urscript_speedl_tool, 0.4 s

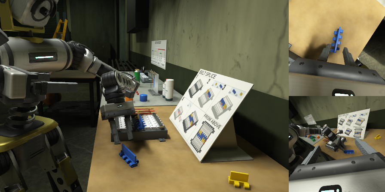R -206 90 487, 60 16 78, 78 8 -62, 110. L -66 311 655, 25 88 -40, -85 0 -53, 41. Base. Camera 1217, 0 24 97, 100 -2 0

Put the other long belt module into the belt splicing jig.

speedl(in_tool([0.000, 0.000, 0.000, 0.00, 0.00, 0.00]), a=5) # right
rq_move(0) # right
speedl(in_tool([-0.001, -0.003, 0.034, 0.00, 0.00, 0.00]), a=5) # left
rq_move(197) # left
set_base([0.000, 0.000, 0.000])
